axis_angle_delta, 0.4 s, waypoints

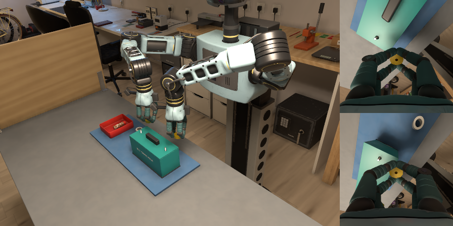R 442 -79 146, 0 0 -100, -88 -47 0, 0, tips 19 -6 129, 19 7 129, -19 5 128, -19 -5 128. L 425 82 146, 0 0 -100, -80 -60 0, 0, tips 19 6 129, 19 -6 129, -19 -6 129, -19 6 129. Base. Camera 916 725 753, -49 -68 -53, -78 62 -8

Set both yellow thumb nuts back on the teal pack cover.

right position: 0.0 0.0 0.0; rotation: 0.01 0.11 0.99 1.4; thumb: -0.1 0.8 -0.3; index: 0.0 -1.2 -0.7; middle: 0.0 -1.0 -0.6; ring: 0.0 1.1 -0.6
left position: 1.2 -0.1 0.0; rotation: 0.00 0.00 1.00 50.4; thumb: -0.1 -0.7 -0.3; index: 0.0 1.2 -0.7; middle: 0.0 1.3 -0.7; ring: 0.0 -1.3 -0.7
